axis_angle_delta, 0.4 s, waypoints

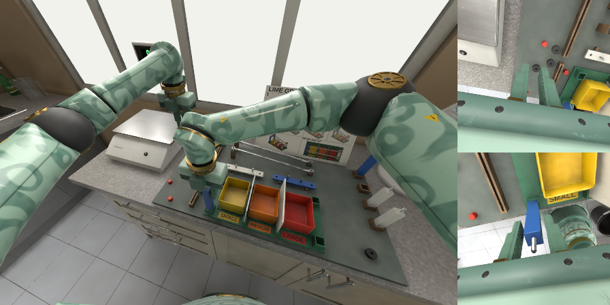R 362 76 140, -1 0 -100, -26 -97 0, 32. L 598 193 212, 0 0 -100, -26 -97 0, 16. Base. Camera 128 4 531, 72 3 -70, 4 -100 0

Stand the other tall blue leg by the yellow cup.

right position: 0.4 -1.3 6.9; rotation: 0.03 0.00 -1.00 2.0; gripper: 4.0
left position: 1.7 5.6 0.6
base: 0.0 0.0 0.0
